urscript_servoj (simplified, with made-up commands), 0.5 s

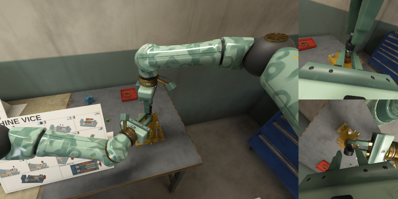R joints 102 24 -103 91 126 -96 32, 484 -96 236, -1 0 -100, -89 45 1, 42. L joints 77 17 -118 103 -18 -61 -48, 476 -91 179, 70 -69 -18, -70 -71 0, 19. Torso joints 399. Base. Head -13 44. Camera 127 -18 621, 71 -16 -69, -22 -98 0
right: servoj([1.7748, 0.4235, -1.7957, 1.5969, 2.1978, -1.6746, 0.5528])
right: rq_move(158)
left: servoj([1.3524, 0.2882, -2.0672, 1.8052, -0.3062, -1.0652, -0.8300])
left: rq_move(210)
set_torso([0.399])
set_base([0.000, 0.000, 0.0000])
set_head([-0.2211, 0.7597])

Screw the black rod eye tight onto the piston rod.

right: servoj([1.6444, 0.4355, -1.6218, 1.5937, 2.1609, -1.8496, -0.3709])
left: servoj([1.3495, 0.2894, -2.0651, 1.8063, -0.3138, -1.0695, -0.8269])
left: rq_move(239)
set_base([0.000, 0.000, -0.0001])
